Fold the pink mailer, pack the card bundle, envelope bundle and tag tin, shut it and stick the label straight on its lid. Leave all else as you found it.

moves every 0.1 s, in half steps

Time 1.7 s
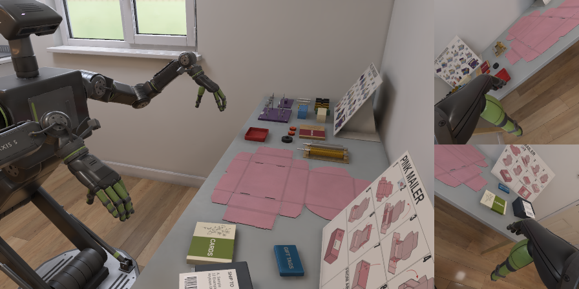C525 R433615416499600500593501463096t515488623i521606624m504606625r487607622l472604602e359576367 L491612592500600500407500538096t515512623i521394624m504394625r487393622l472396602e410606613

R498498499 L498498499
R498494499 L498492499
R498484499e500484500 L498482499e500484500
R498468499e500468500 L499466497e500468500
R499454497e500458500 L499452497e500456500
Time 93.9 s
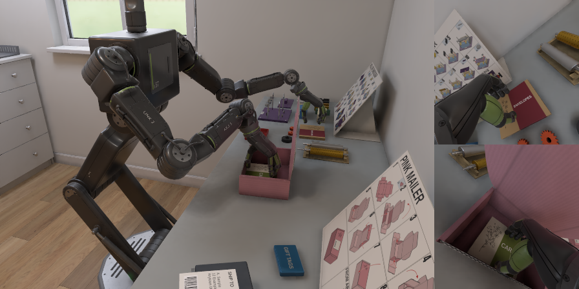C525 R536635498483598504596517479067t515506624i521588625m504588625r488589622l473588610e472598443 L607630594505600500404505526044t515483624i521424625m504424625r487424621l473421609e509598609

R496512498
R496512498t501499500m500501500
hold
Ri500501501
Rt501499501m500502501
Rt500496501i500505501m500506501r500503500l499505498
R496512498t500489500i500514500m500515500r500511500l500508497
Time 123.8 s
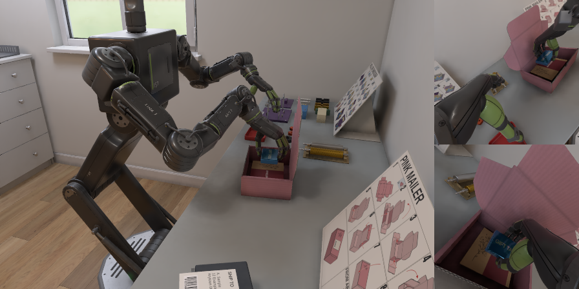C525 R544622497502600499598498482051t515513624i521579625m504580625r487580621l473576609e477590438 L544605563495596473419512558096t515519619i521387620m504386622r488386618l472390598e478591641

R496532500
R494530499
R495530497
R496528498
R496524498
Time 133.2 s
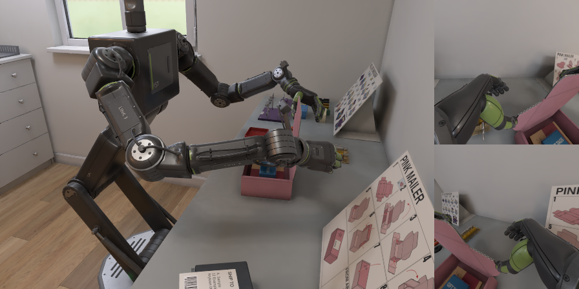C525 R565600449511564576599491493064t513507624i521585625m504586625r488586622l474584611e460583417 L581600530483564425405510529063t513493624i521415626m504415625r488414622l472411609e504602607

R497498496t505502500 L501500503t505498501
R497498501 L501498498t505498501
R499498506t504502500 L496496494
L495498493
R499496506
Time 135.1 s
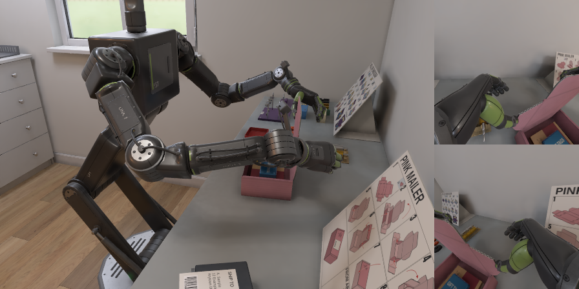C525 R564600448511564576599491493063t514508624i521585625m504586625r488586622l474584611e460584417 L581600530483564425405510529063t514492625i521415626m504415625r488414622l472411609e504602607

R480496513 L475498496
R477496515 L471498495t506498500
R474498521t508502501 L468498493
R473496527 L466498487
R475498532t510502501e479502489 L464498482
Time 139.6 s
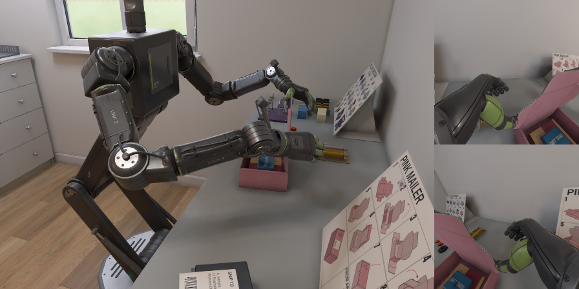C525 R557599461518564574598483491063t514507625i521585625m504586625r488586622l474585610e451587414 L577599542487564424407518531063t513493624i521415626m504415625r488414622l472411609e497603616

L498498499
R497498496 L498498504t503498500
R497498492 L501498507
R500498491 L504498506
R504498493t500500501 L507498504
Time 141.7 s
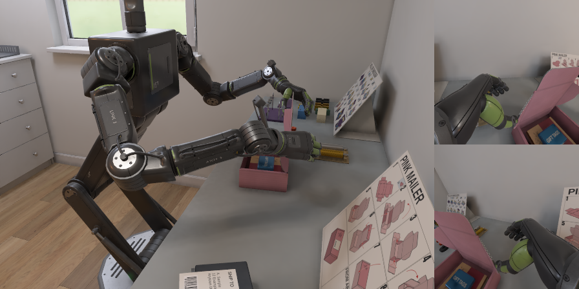C525 R555599463518565574598483491063t514508624i521585625m504586625r488586622l473584610e450588414 L574599541487564424407518531062t514492624i521415626m504415625r488414622l472411609e495604617

R482500518t504502500 L475500492
R482500518 L474500489
R486498515 L480498490
Rt504502500
Lt504499500
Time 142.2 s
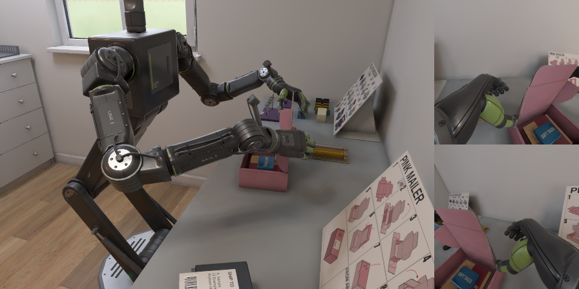C525 R552599465518565574598483491062t514509624i521585625m504586625r488586622l473584610e447588413 L570599540487564424407518531062t515491625i521415626m504415625r488414622l472411609e493605618

hold
R498498504t505501500
R496498509 L490498493t504500499
R489498517t505501501 L483498489
R487498521t504501501 L479500487
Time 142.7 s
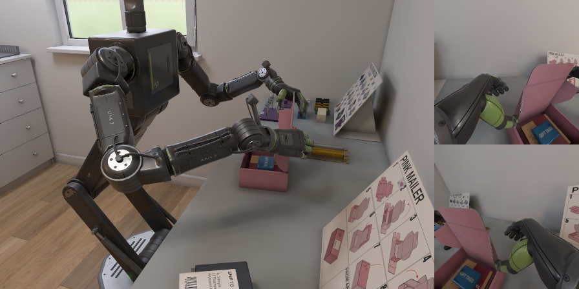C525 R551599467518564574598483491062t516509624i521585625m504586625r488586622l473584610e447588413 L568600539487564424407518531062t516491624i521415626m504415625r488414622l472411609e492605618

R488498523 L479498485t503500500
R491500527 L479498479
R494500530l500499500 L481498475
R496498530t502500500e507500504 L487500473t502500501
R499498529l499505499 L488498474
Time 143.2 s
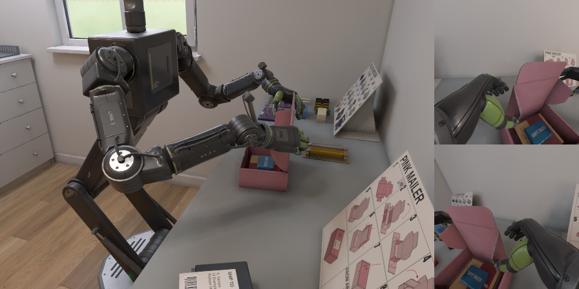C525 R550600474518564574598483491062t517508625i521585625m504586625r488586622l474581611e447589414 L564600533487564424407518531063t517493624i521415626m504415625r488414622l472411609e491607616

R501498521t501500500 L491498482
L495498493
Rt501501500l500501499 L496498498t500499500
Rt500501500l500500499
Rt500503500i500497500m500498500r500498500 Lt500498500i500501500m500502500r500502500l500501500
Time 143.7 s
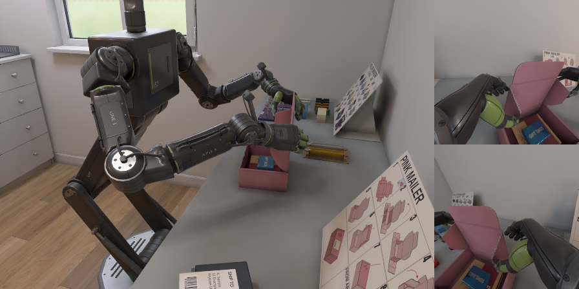C525 R550600476518564574598483490063t516508625i521585625m504586625r488586622l474585610e448589414 L563600531487564424407518531062t516492625i521415626m504415625r488414622l472411609e491607615

R500498504501500503500t499505500i500495500m500495500r500495500l499501499 L498498495501500503500t499495500i500503500m500505500r500505500l500504500
R504498509501500507500i500495500m500495500r500495500l499501499 L501498489501500507500l500504500
R506498514501500507500t499505500i500495500m500495500r500495500l499502499 L498500486501500507500i500504500m500505500r499505500l500504500
R503500517t500504500i500495500m500495500r500495500l499503498 L495500484t500496500i500504500m500505500r499505500l500504500
R500500518t500504500i500495500m500495500r500495500l499504498 L493500483t500496500i500505500m500505500r500505500l500504500
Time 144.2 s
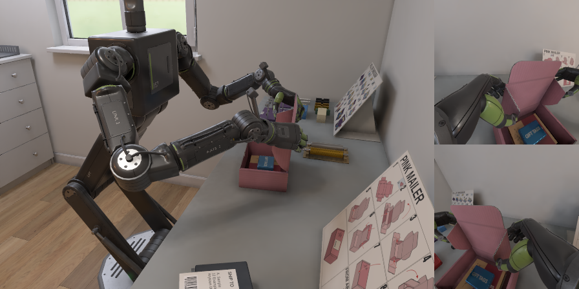C525 R551600479515565575599487491051t514512624i521577625m504578625r488578622l474582611e451589415 L563600528484563424406514531051t515488625i521420626m504422625r487421622l473419610e493607613

R500500518t501504500i500495500m500495500r500495500l499508498 L492498485t500496500i500505500m500505500r500505500l500504500
R500500518t501505500i500501500m500495500r500495500 L494498486t500496500i500506500m500505500r500505500l500504500
R503498517m500495500r500495500 L496500485t501495500i500501500m500505500r500505500l500504500
R504498515t501505500m500495500r500495500 L497500483m500501500r500506500l500504500
R506498514t500505500m500499500r500495500 L497500483t501495500m500499500r500506500l500504500
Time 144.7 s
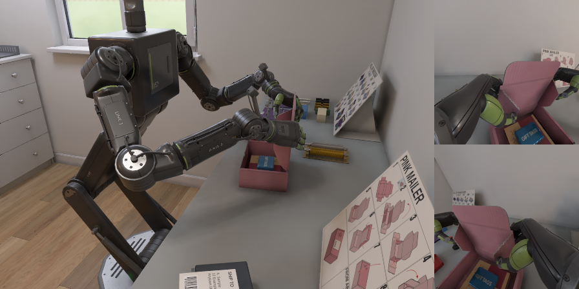C525 R552600483516565575599487491045t514515625i521578625m504571626r488570622l473590609e453590417 L562600524484563424406514531044t515484625i521423626m504427625r487430622l473425609e493608611

R507500513i500497500m500499500r500498500 L499498484t501495499i500505499m500502499r500503500l500506500
R508500511t501507499i500495500m500499499 L503498486t501494499i500506499
R506500510t501507499i500495500m500497499r500499500 L504500488t501494499i500506499m500504499r500502499l500504500
R507500508t501507499i500496499m500497499r500498500 L503500490t501493499i500505499m500503500
R508498506i500497500m500497500r500497500 L503498490t500493499i500505499m500503500l500502500
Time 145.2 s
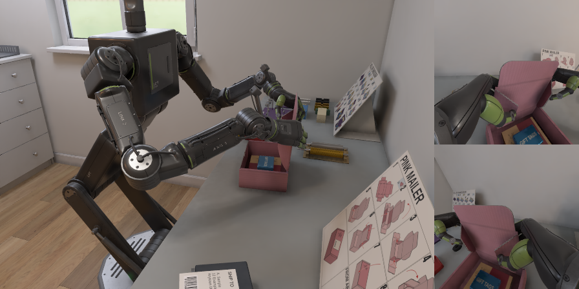C525 R554600486515565575599487491034t515521624i521572625m504569625r488567622l473590609e455591419 L563600521484563424406514531034t515479624i521428625m504431625r487433621l473431610e495609608

R506498505t501505500i500497500m500497500 L503498490t500492499i500506500m500503500l500502500
R505498503 L502498492t500492499i500506500m500503500
R504500502t501505500i500497500m500497500r500498500 L502500496t500492499i500507499m500503500l500502500
R504500502t500505499m500497500r500497500 L502500496t500496500i500505499l500503500
Rt500506499i500497500m500497500 Lt500497500i500505499m500502500l500504500
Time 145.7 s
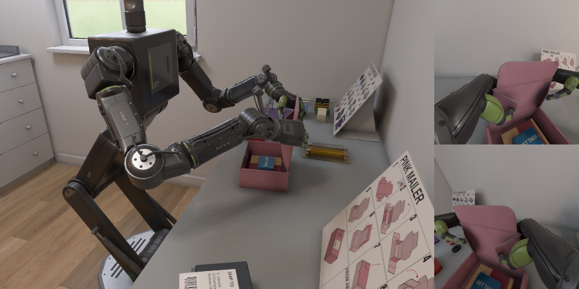C525 R556600486516565575599487491027t516525624i521568625m504565625r488564622l473590609e457591420 L564600519484563424406514531025t515474624i520433625m504435625r487433621l473435610e496609606

R502498501t500506499i500497500m500497500r500497500 Lt500497500m500502500
Rt500506499i500497499 L499498497t500495499i500505500m500502500
Rt500507498i500497499m500498499 Lt500493499m500502500
Rt500508498i500497499m500498499 L498500499t499497499i500503500m500501500
Rt500508498i500497499m500497499 Lt499496499i500505499m500503500l500503500
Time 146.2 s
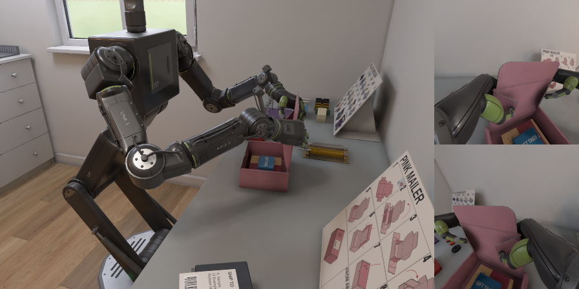C525 R556600486516565575599487490020t516529623i521566625m504562624r488562622l473590609e457591421 L565601519484563424406514531022t515472623i520434625m504437625r487433621l473437610e496609606

Lt499496499
Ri500496499m500497499r500498500 Lt499495499i500505499
Lt500493499i500505499
Rm501497499 Lt500492498m500502499
Rt500505499 Li500505499
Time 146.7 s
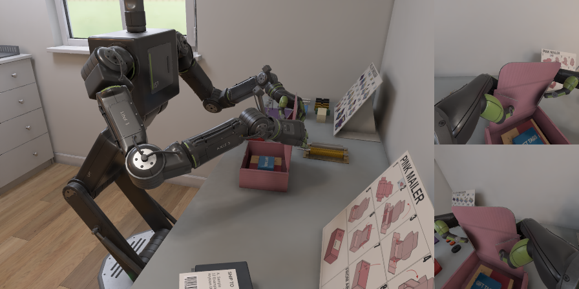C525 R556601487516565575599487490015t516531623i521563624m504560624r488560622l473590609e457591421 L565601519484563424406514531016t515469623i521437625m504439625r487433621l473440610e496609606

Rm500498500 Lt500493498i500507498m500504499l500502500
Lt500494499
Rt500505499i500497500m500498500r499499500
Rm500497499 Lt500495499i500506499
Rr500498500 Lt500495499i500506499m500503499l500501500
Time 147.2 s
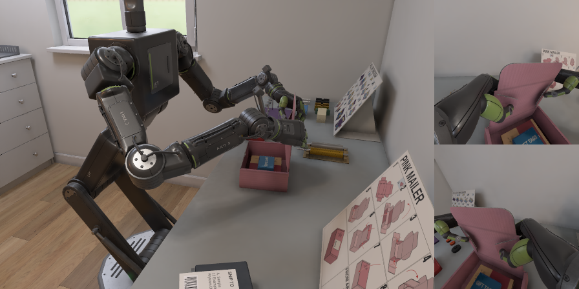C525 R556600486516565575599487490012t516533623i521561624m504558624r487559622l472590609e457591421 L565601519484563424406514531011t515466623i521440625m504442624r487433621l473442609e496609606

Rt500505499i499497500m500497499r500498500 Lt500495499
Li500506499l500502500
Rt500506499 Lt500494498m500503499
Rm500497500r500498500 Lt500495499m500502500
Rt500506499i500498500 Lt500494499i499506498m500503500l500501500
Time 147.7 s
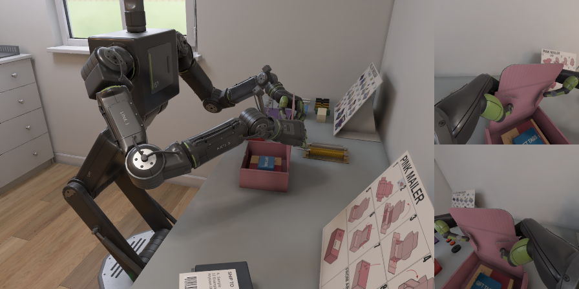C525 R556600486516565575599487490007t516535623i520559624m504556624r487557622l472590609e457591421 L565601519484563424406514531007t515464623i521442625m504444624r487433621l473444609e496609606

Ri500497499m500497499r500498500 Ll500501500
Rt500506498m500497499r500498500 Li499506498m500503499l500502500
Ri500497499m500497499r500498500 Lt500493498i500507498m501503499
Rt500505499i500498500 Lt500494498i500506498
R500498500t500502500i500499500m500499500r500501500 Lt500498499i500502499m500501499l500499500
Rt500499500i500501500m500501500r500502500l500501500 L497496501t500501500i500499500m499499500r500499500l500498500
R496498496t500497500i500504500m500504500r500505500l500503499 L496496507t500503500i500497500m499496500r500497500l500496500
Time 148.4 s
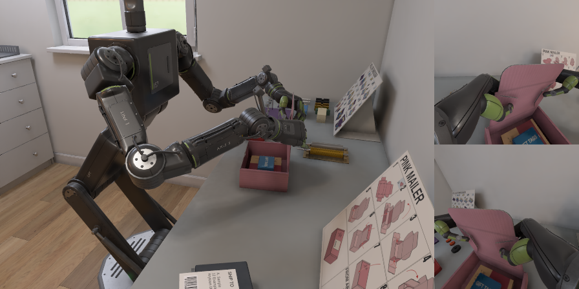C525 R557600486516565575599487490007t516535623i520558624m504555624r488555622l472590609e458591421 L565601519484564424406514531007t515464623i521442625m504444624r487433621l473445610e496609606

R492496489t500496500i500506500m500506500r500505500l500504498 L495496515t500505500i500495500m500495500r500494500l500494500
R487496476t499490500i500510500m500512500r500512500 L496496525t500513501i499487500m500485500r500489500l500482500
R483496467t499490500i500509500m500513500r500509500 L498496535t500515501i499487500m501485500r500494500
R480496459t499490500i501507501m500509501l501500500 L502496546t500513500i499489499r500500501
R481496453t499493500m500503501r500505500l499500500 L503498553t500509500i500498500m500497501r500504500l500496499
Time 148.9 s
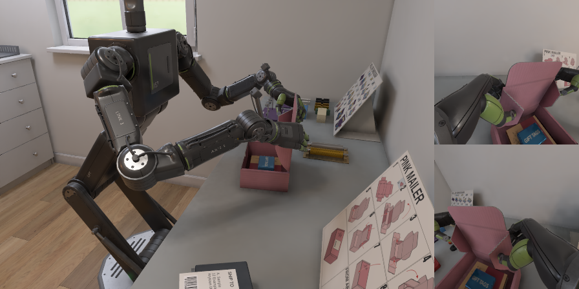C525 R554600479516565575599487490034t515522624i521571625m504570625r488567622l473591609e453590417 L565600527484564424406514531041t515482624i520425625m504427625r487424621l473426610e494607612

R480498441t500500501i500500501l500497501 L505498561t500501500r500503500
R479494436t501510499i500496499m500498499l500485500 L508496569501502498500t500495500i501503500
R485460454496502498500t501504500i500498500m500499500l500492501 L514496570507516486500m500501500e500480531
R496420482491506496500t501508498i500495499m500497499l500492499 L522498567514532471500i500501500e518476522
R504398502488508496500t500498501i500501501m500500501l500502499 L525506553516540463500
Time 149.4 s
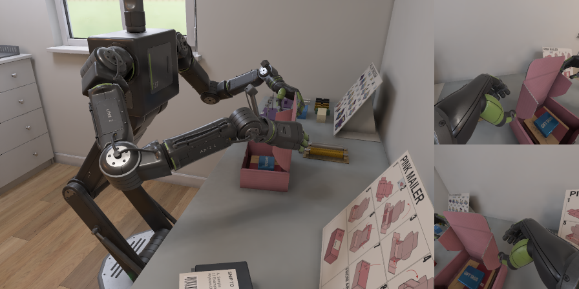C525 R550592467518567572598485489028t515526624i521568625m504569625r488571622l473578610e448584411 L568600544483569430412521543038t515480624i521427625m504427626r487427621l473425609e493602621

R505398512486508497500l499496499 L523514534516542459500
R511406532485510495500l500495499 L519520516518542460500
R514418552485510495500i500501500l500495500 L517524506518542460500
R518440572487510496500e570470526 L514528503518544460500
R521460587488508496500e574480539 L513530500518542460500
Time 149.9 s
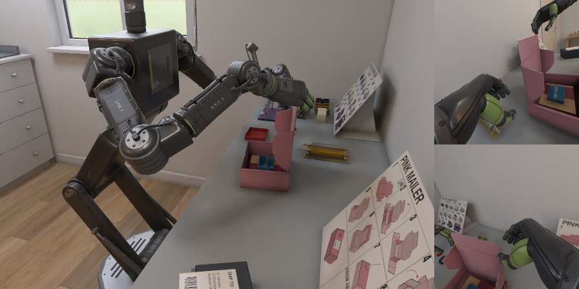C525 R554570477527575561596480482031t515524625i521570626m504570626r488571622l472573609e461575413 L574607550487585449447538576037t515479624i521427625m504427625r487427621l473425609e502598617

R520480595489506495500 L513530500518542460500
R516494593491504496500 L513528500517540462500
R510500561 L506516501511526474500
R502500523498502499500 L500504500
R496498500
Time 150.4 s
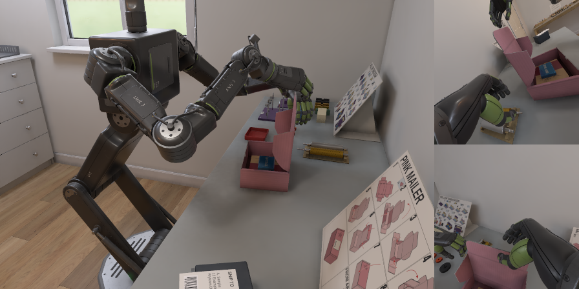C525 R559568495531578555595476480032t515524625i521570626m504570626r488571622l472573609e475574423 L577614551498592461480538590037t515479624i521427625m504427625r487427621l473425609e507596613

hold
hold
hold
L498498499
hold
hold
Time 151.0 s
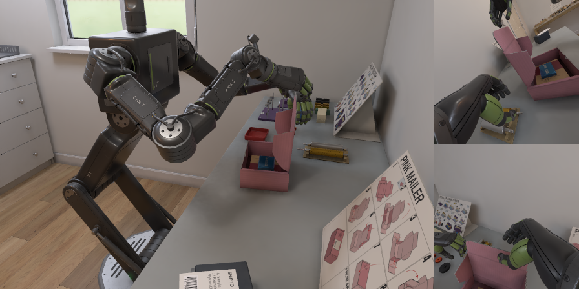C525 R558568495531578555595476480032t515524625i521570626m504570626r488571622l472573609e475574423 L577614551498592461480538590037t515479624i521427625m504427625r487427621l473425609e507596613

R503518499500498500500t500506500i500494500m500494500r500495500l500496500
R507538499l500495500
R504540500502498501500t500506500i500494500m500494500r500495500l500495500
R498528499t500505500i500494500m500494500r500495500l500495500
R496518498t500505500i500494500m500494500r500495500l500495500
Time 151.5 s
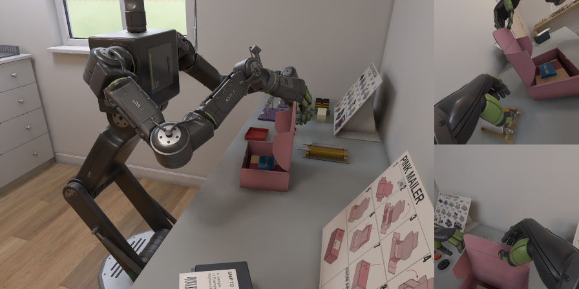C525 R560576495530578555595477481015t515531625i521561626m504561626r488563622l472566609e473578424 L577614550498592461480538590037t515479624i521427625m504427625r487427621l473425609e507596613

R496510500t500505500i500493500m500494500r500495500l500494500 L496496498
R496506500t500505500i500493500m500494500r500495500l500494500
R496502498t500505499i500493499m500494499r500495500l500494500
Rt500505499i500494499m500494499r500495500l500494500
Ri500498500r500495500l500494500
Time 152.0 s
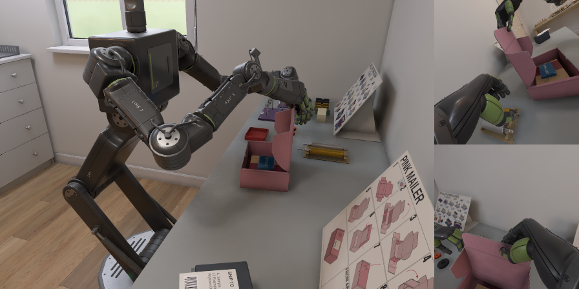C525 R560578495530578556595476481001t516537624i521553626m504552625r488556622l472556610e472580424 L577614550498592461480538590037t515479624i521427625m504427625r487427621l473425609e507596613

Rt500506498i499496498m500499499r500491500l501492500
R496498498499500497500t501512496i499493497m501499499
R494500499497500487500t501517494i499490496m501497498
R488502501496500478500t501516494r500497498
R487504500495500470500i499489496m500496498r501496498
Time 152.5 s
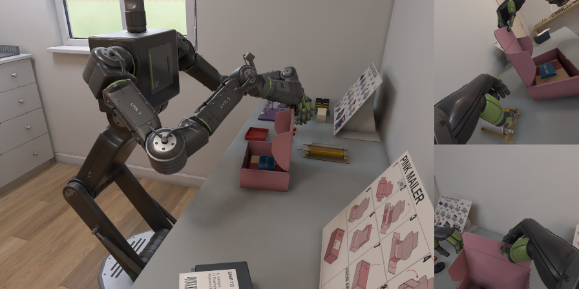C525 R559578495539575554592465482000t516540624i521554626m504552625r487549622l473550610e469582423 L577614550498592461480538590037t515479624i521427625m504427625r487427621l473425609e507596613

R488510501494500468500i499488495
R491516500492500467500r501498499e466538501
R491522500492500467500i499487495m500496498
R493530501492500467500
R493538501492500467500t498512496
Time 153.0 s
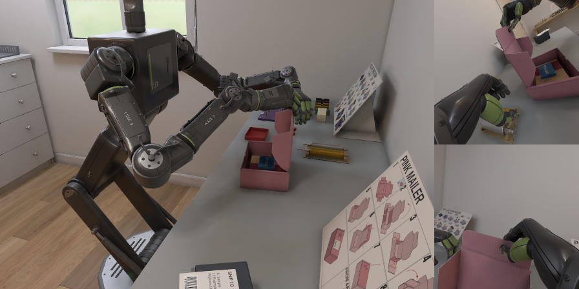C525 R557579495561561550576436485000t518543623i521557627m504552625r488548621l473549610e460593424 L577613550498592461480538590037t515479624i521427625m504427625r487427621l473425609e508596613

R495548502493500470500t499512495i499486495
R497556501493502470500
R499560502492502471500
R501562503493502474500
R502562501496502478500
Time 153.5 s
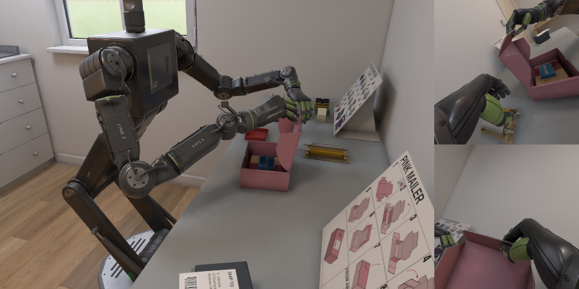C525 R556586495578543546552415491000t519542623i521555626m503556626r487556624l471555611e447608434 L577613550498592461480538590037t515479624i521427625m504427625r487427621l473425609e508596613

R501556503497502483500
R501540503499502493500
Rt500517494r501491496l501493498
hold
hold
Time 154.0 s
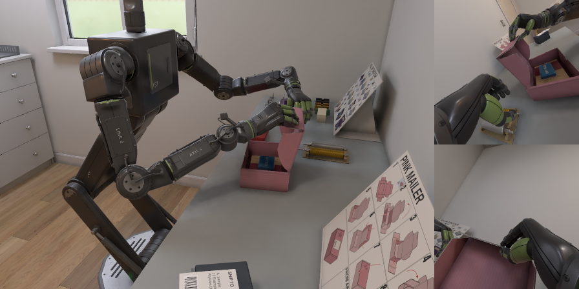C525 R556589495581537545544411493001t517537624i520551625m503556626r486557624l471556611e442615442 L577613550498592461480538590037t515479624i521427625m504427625r487427621l473425609e508596613

R504508500510500516500t500512496i500495498m501495498r501494498l501496499
R503494499511502528500t500503499i500499499m500499499r500498500l500499500
R493476501512502535500t500499500i500502500m500502500r500501500l500501500
R480462504512502539500t500496500i500504500m500504500r500504500l501503500e543430428
R470450505512500539500t500493500i500508500m500508500r501509500l501505499e547424434
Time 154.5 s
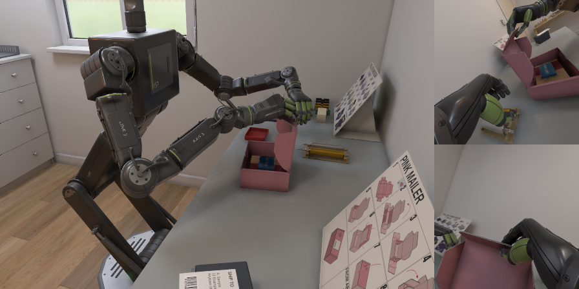C525 R554584496570554547566426487007t516535624i520554625m504558626r486560624l472558612e449605430 L577614550498592461480538590037t515479624i521427625m504427625r487427621l473425609e508596613

R468440506510500538500t499481500i500520500m500514499r501516498l501525497
R479432510501500543500t499479500i500525500m500517499r501519498l500521499
R500426513491500545500t499485500m500516499r501511498
R532436521473498540500r500508499l500507499
R557454524459496533500r500503499l500503499
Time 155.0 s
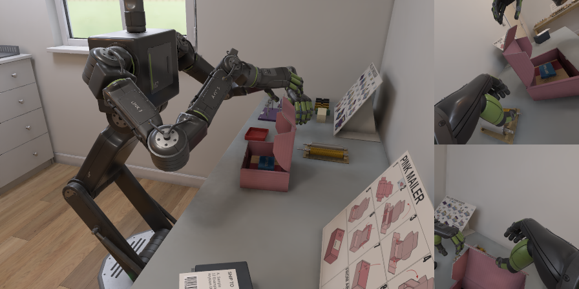C525 R555569500545580539588453494052t515513624i520580625m504580625r487580622l472582610e471580423 L577613550498592461480538590037t515479624i521427625m504427625r487427621l473425609e507596613

R570470521458494530500
R569490514467494530500
R561522504485496530500
R550546494499498529500
R528536489503500517500
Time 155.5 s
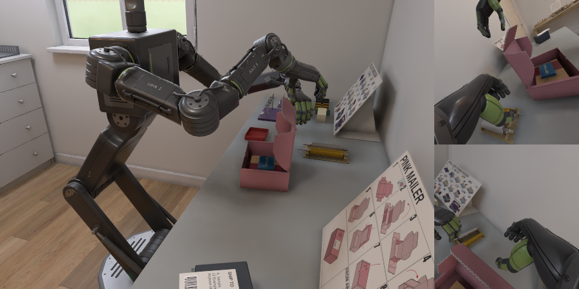C525 R570574501519595524598480505053t515513624i520581625m504580625r487581622l472583609e489563435 L577614550498592461480538590037t515479624i521427625m504427625r487427621l473425609e507596613

hold
R496498498
hold
R494502499 L496500494501502498500
R474514503e490510488 L492516467503510495500
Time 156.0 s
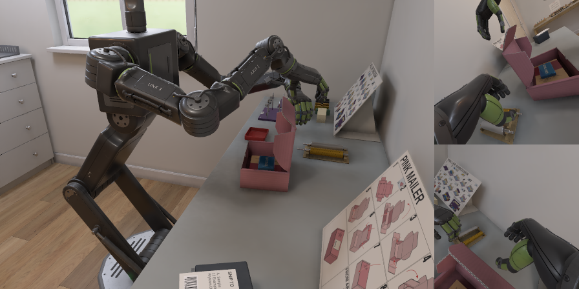C525 R570575501519595524598480505053t515513624i520581625m504580625r487581622l472583609e489564436 L577614549498592462481538591037t515479624i521427625m504427625r487427621l473425609e507596613

R447526507e481520479 L487532436504520491500
R428526511e478524478 L484538420507524490500
R421520514e477526479 L482538420507524490500
R420522516e478524482 L483538422505522489500
R425528516501500503500e479524485 L483538422505522489500
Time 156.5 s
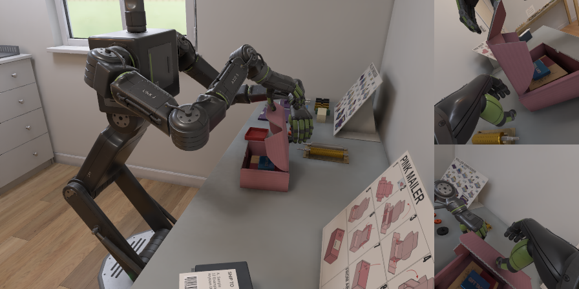C525 R551582505519595524598479504051t515515624i520581625m504580625r487581622l472583609e483570430 L573625529499594467504533594037t515479624i521427625m504427625r487427621l473425609e512598601

R428536515 L483534427504520491500
R431542513 L481528430504514493500
R436548513t500497500 L479520440503508495500
R440554513 L479514447
R445560511 L479510452500502500500
